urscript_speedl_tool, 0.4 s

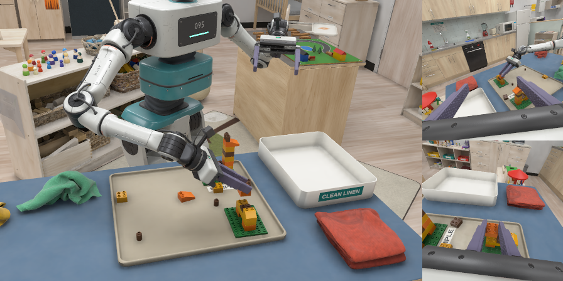R 126 669 961, 79 57 20, 24 1 -97, 30. L 240 434 1323, -14 34 -93, -99 1 15, 128. Base. Camera 783, 2 48 88, 100 -4 0

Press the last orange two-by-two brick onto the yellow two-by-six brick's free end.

speedl(in_tool([-0.011, 0.003, 0.005, 0.00, 0.00, 0.00]), a=5) # right
rq_move(255) # right
speedl(in_tool([0.000, 0.000, 0.000, 0.00, 0.00, 0.00]), a=5) # left
rq_move(0) # left
set_base([0.000, 0.000, 0.000])
